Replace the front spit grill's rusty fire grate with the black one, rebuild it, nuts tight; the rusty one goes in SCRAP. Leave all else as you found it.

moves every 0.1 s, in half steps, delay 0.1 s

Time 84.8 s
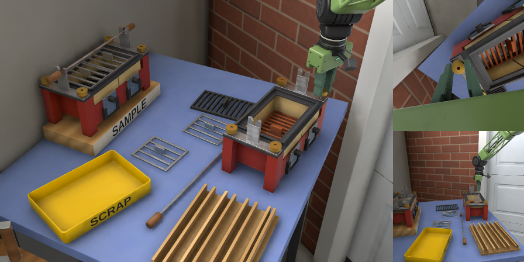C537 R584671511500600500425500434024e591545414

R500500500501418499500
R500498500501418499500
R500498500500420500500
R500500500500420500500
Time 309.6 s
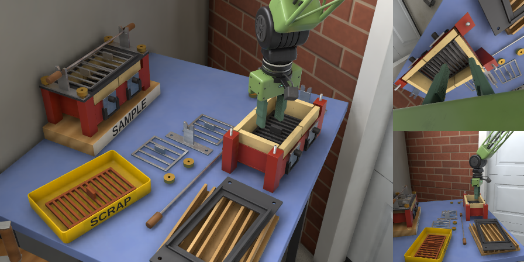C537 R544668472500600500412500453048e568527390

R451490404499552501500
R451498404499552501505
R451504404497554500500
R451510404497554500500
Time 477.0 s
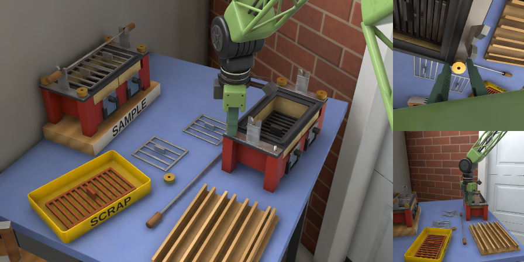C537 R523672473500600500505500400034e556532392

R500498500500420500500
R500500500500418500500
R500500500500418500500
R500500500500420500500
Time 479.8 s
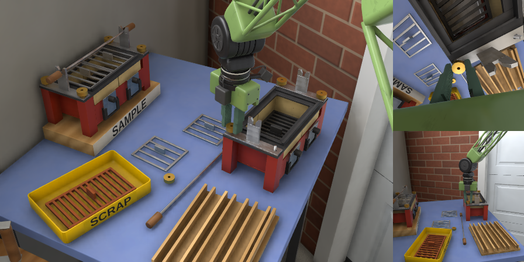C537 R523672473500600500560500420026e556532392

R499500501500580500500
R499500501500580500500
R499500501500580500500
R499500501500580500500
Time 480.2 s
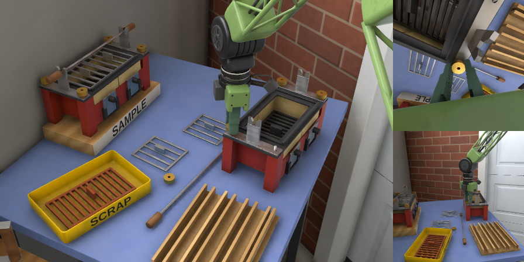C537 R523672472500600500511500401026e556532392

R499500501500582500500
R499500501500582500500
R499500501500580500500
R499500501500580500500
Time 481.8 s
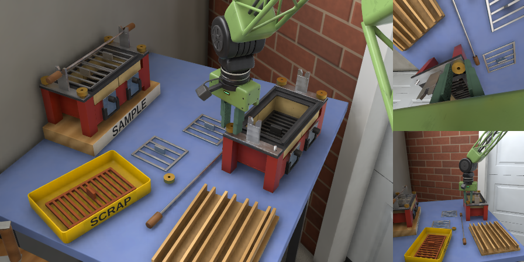C537 R523672472500600500436500577026e556532392

R501500501500582500500
R501500501499580499500
R501500501499580499500
R501500501500580500500
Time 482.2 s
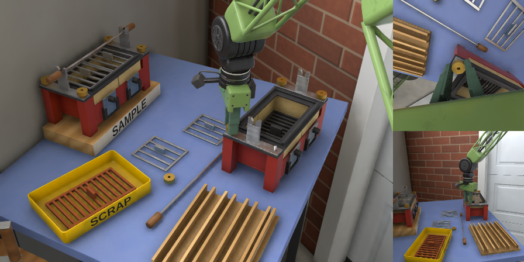C537 R523672472500600500485500599026e556532392

R501500501500580500500
R501500501499580499500
R501500501499580499500
R501500501500580500500
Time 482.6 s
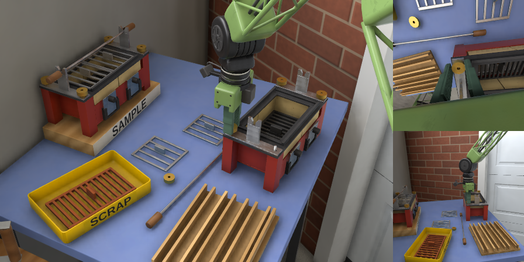C537 R523672473500600500545500589026e556532393

R501500501500560500500
R501500501500526500500
R500500500500506500500
hold
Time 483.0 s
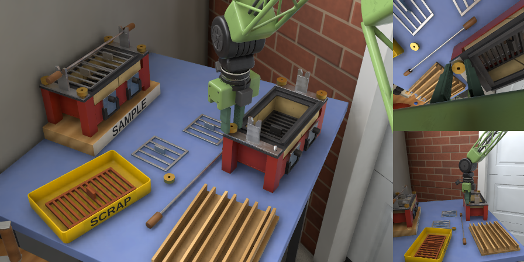C537 R523672473500600500582500557026e556532393

R500500500500500500510
R501500501500500500507
hold
hold
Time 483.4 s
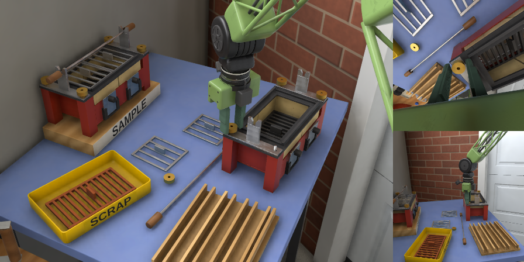C537 R523672473500600500583500556033e556532393

R499500499500498500500
R500500500500478500500
R500500500500446500500
R500500500500426500500
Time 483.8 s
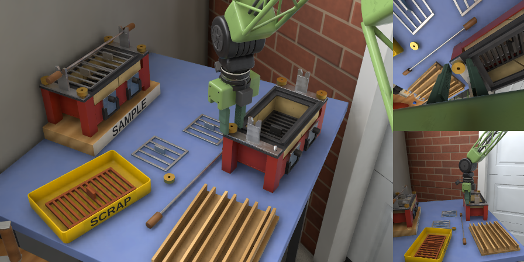C537 R523672473500600500581500559033e556532393

R500500500500420500500
R500500500500418500500
R500500500500418500500
R500500500500420500500
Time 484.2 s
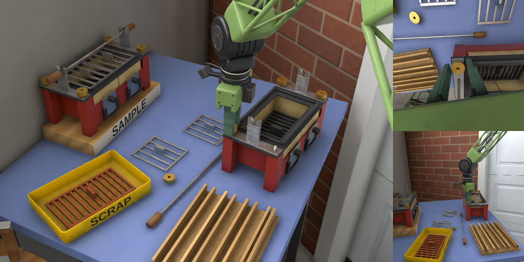C537 R523672473500600500530500595033e556532393

R501500499500420500500
R500500500500420500500
R500500500500420500500
R500500500500420500500
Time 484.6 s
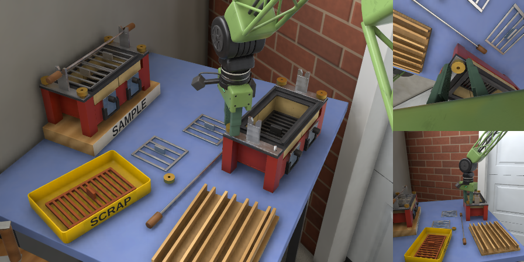C537 R523672473500600500477500597033e556532392

R500500500500420500500
R500500500500420500500
R500500500500420500500
R500498500500418500500
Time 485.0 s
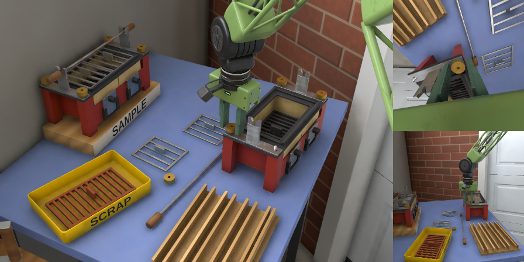C537 R523672473500600500420500560033e556532392

R500500500500418500500
R500500500500420500500
R500500500500420500500
R500500500500420500500
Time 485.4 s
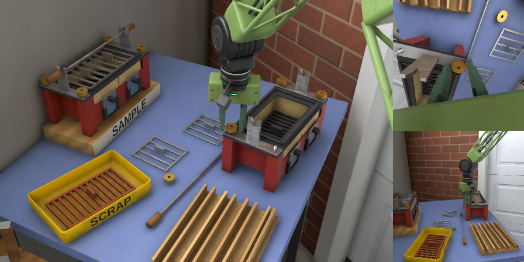C537 R523672473500600500400500502033e556532392

R500500500499420499500
R500500500499420499500
R500500500500420500500
R500500500500420500500
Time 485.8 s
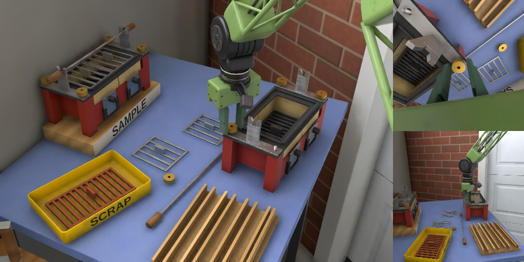C537 R523672473500600500417500444033e555532393

R500500500500420500500
R500500500500418500500
R500500500500418500500
R500500500500420500500
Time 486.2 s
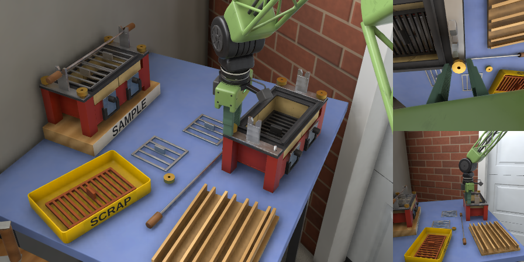C537 R523672473500600500458500409033e556532392

R500500500500420500500
R500500500500420500500
R500500500500420500500
R500500500500420500500
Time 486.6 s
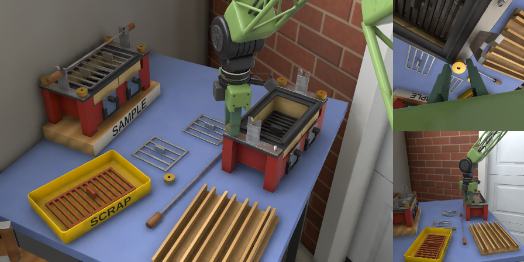C537 R523672473500600500526500403033e556532392

R500500500500420500500
R500500500500420500500
R500500500500420500500
R500500500500420500500
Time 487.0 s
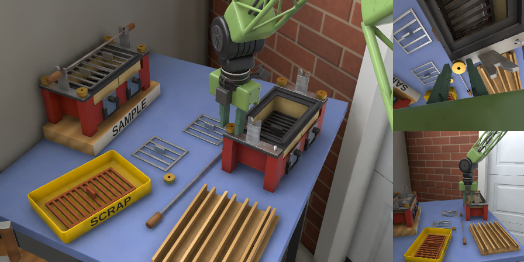C537 R523672473500600500577500436033e556532392

R500500500500418500500
R500500500500418500500
R500500500500422500500
R500500500500448500500
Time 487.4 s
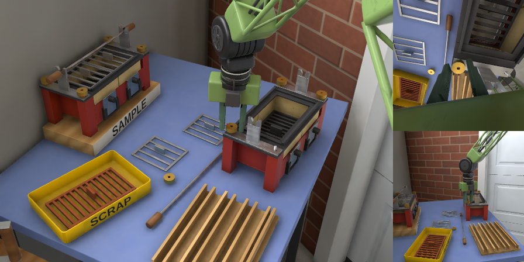C537 R523672473500600500600500493033e556532392

R500498500500480500500
R500500500
R500500500500500500467
hold
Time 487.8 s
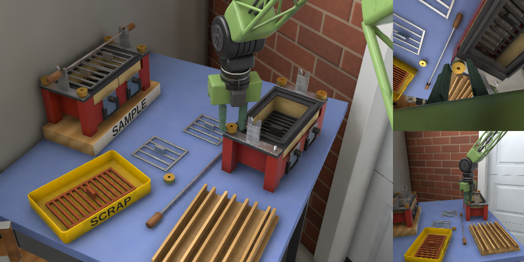C537 R523672473500600500599500517033e556532392

R500500500
hold
hold
hold
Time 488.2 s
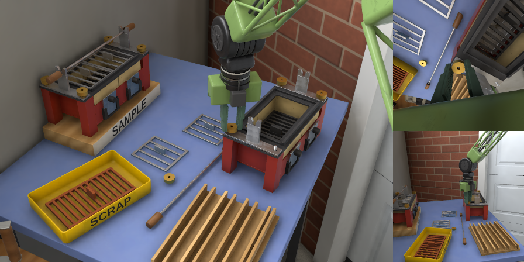C537 R523672473500600500599500517025e556532392

R500500500499504499500
R500500500499528499500
R500500500500560500500
R500500500500576500500
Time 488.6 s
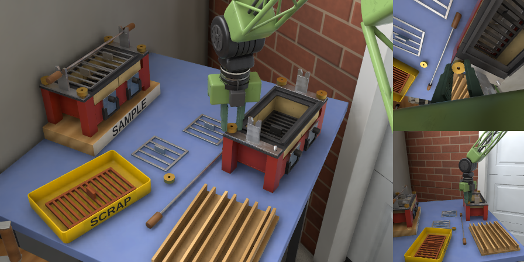C537 R523672473500600500600500508024e556532392

R500500500500580500500
R500500500500580500500
R500500500500580500500
R500500500500582500500
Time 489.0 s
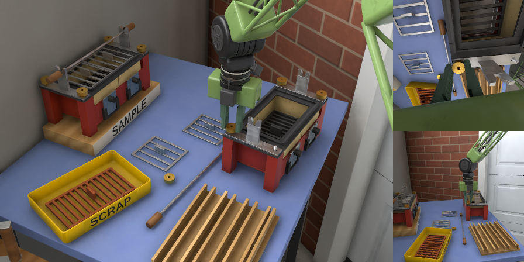C537 R523672473500600500587500450024e556532393

R500500500500582500500
R500500500500580500500
R500500500500580500500
R499500501500580500500
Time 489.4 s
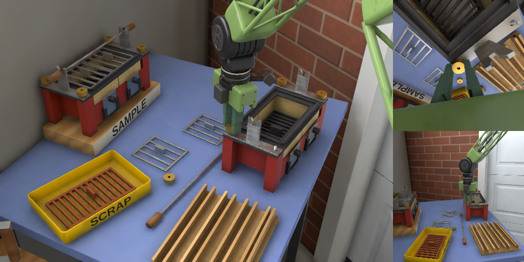C537 R523672473500600500542500409024e556532392

R499500501500580500500
R499500501500580500500
R499500501500580500500
R499500501500582500500
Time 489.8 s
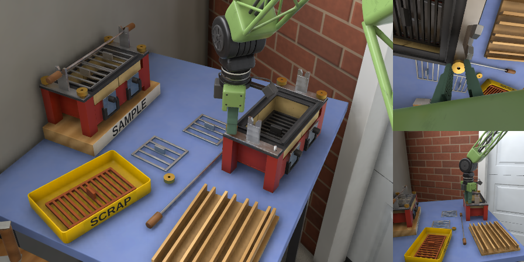C537 R523672472500600500489500401024e556532392

R499500501500582500500
R499500501500580500500
R499500501500580500500
R499500501500580500500
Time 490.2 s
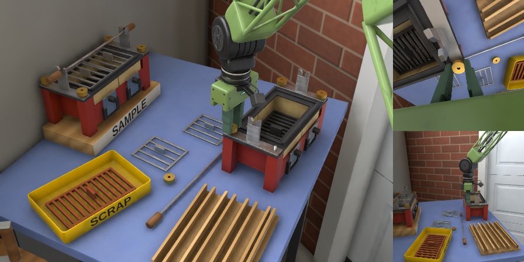C537 R523672472500600500428500431024e556532392

R500500503500580500500
R500500503500580500500
R500500503500580500500
R500500503500582500500
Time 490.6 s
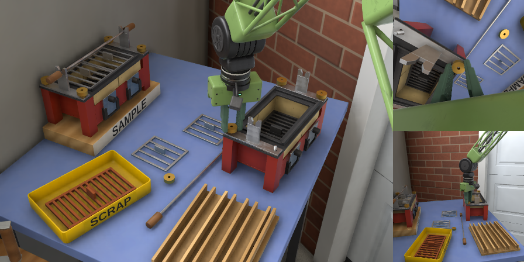C537 R523672472500600500403500478024e556532392

R500500503500582500500
R500500503500580500500
R500500503500580500500
R500500503500580500500
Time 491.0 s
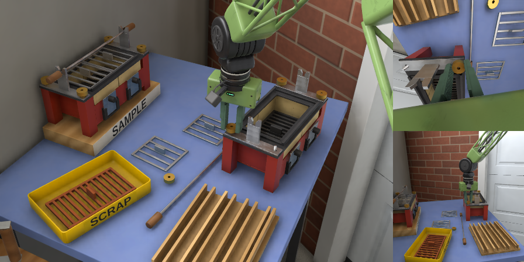C537 R523672472500600500408500539024e556532392

R501500501500580500500
R501500501500580500500
R501500501500582500500
R501500501500582500500
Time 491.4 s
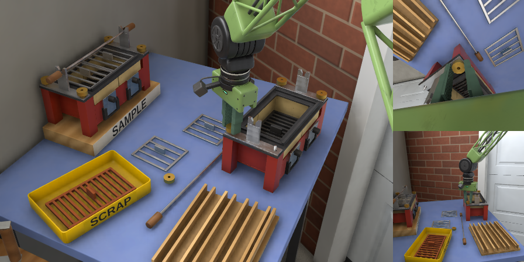C537 R523672472500600500447500585024e556532392

R501500501500580500500
R501500501500580500500
R501500501500580500500
R501500501500580500500
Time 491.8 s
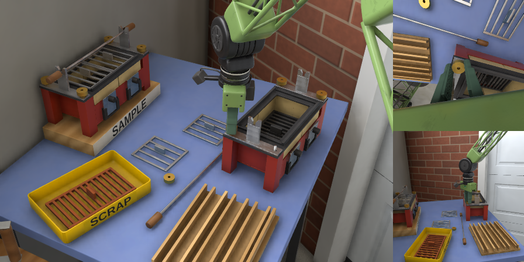C537 R523672473500600500514500599024e556532392

R501500501500580500500
R501500501500580500500
R503500500500576500500
R503500500500548500500
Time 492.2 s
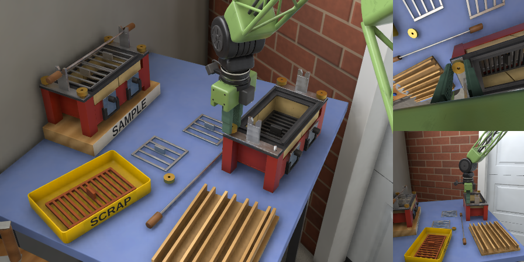C537 R523672473500600500569500573024e556532392

hold
hold
hold
R500500500500498500510
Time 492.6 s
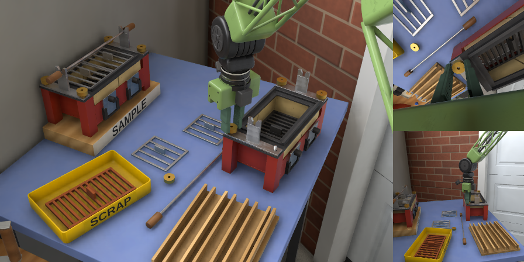C537 R523672473500600500583500556024e556532392

R500500500500498500509
hold
hold
R500500500500482500500
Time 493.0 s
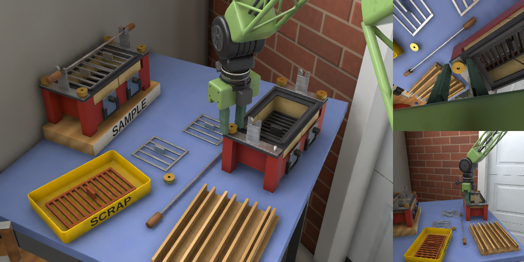C537 R523672473500600500582500557034e556532393

R500500500500450500500
R500500500500426500500
R500500500500420500500
R500500500500420500500
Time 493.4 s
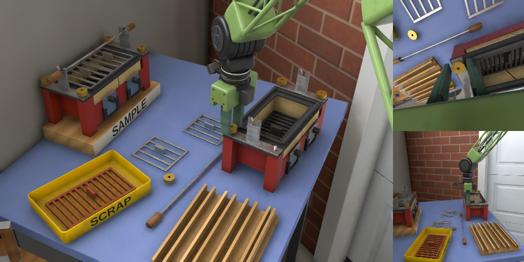C537 R523672473500600500559500581034e556532392

R500500500500420500500
R500500500500420500500
R500500500500418500500
R500500500500418500500
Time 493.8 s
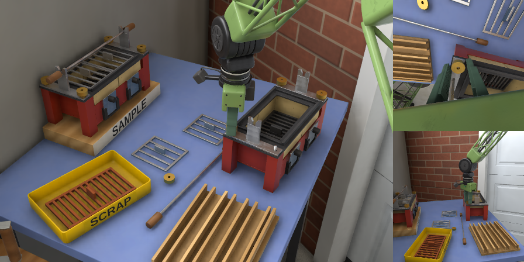C537 R523672473500600500509500600034e556532393

R500500500500420500500
R500500500500420500500
R500500500500420500500
R500500500500420500500
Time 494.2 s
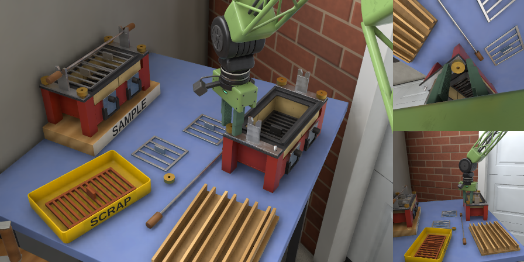C537 R523672473500600500449500586034e556532392

R501500499500420500500
R501500499500420500500
R500500500500420500500
R499500501500420500500
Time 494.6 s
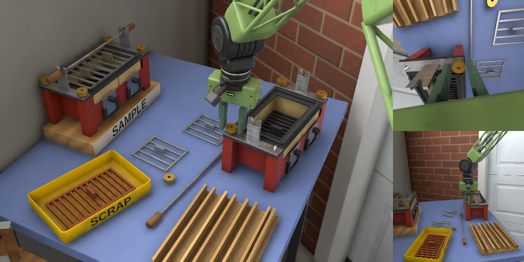C537 R523672472500600500406500534034e556532392

R500500500500420500500
R500500500500418500500
R500500500500418500500
R500500500500420500500
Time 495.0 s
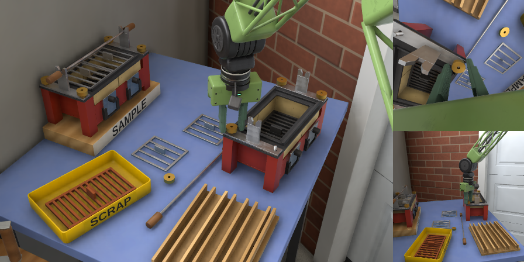C537 R523672473500600500404500473034e556532392

R500500500500420500500
R500500500500420500500
R500500500500420500500
R500500500500420500500
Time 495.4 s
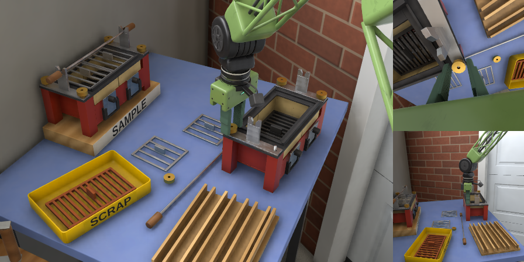C537 R523672473500600500431500427034e556532392

R500500500500420500500
R500500500500420500500
R500500500500420500500
R500500500500418500500
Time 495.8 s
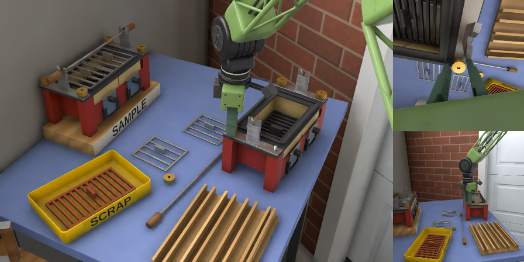C537 R523672473500600500494500400034e556532393

R500500500500418500500
R500500500500420500500
R500500500500420500500
R500500500500420500500
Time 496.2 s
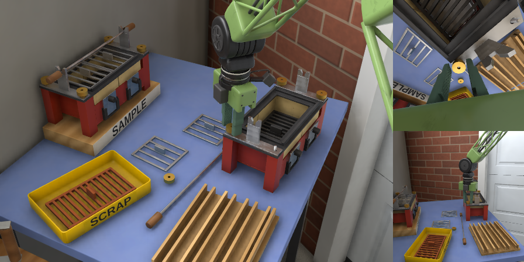C537 R523672473500600500553500415034e556532393

R500500500500420500500
R500500500500420500500
R500500500500420500500
R500500500500420500500
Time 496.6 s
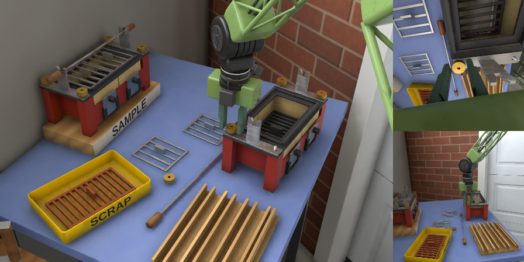C537 R523672473500600500589500455034e556532393

R500500500500420500500
R500500500500444500500
R500500500500478500500
hold
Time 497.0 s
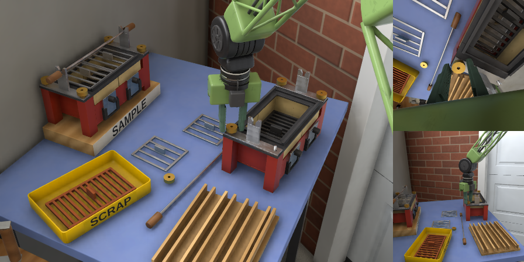C537 R523672473500600500599500515034e555532393

R500500500500500500466
hold
hold
hold
